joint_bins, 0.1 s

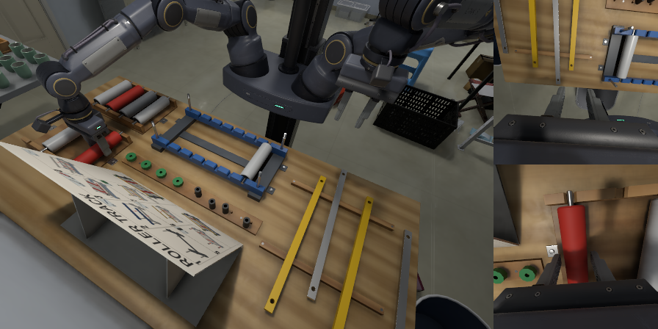R joints 1 71 -32 37 11 70 -16, 670 -318 834, 1 0 -100, 3 -100 0, 50. L joints 65 37 95 99 -54 97 35, 406 296 1060, 0 0 -100, 2 -100 0, 36. Torso joints 506. Camera 878 279 1372, -57 -27 -77, -50 86 7

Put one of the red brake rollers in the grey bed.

128 128 128 127 128 128 128 23 128 128 128 128 128 128 128 83 128
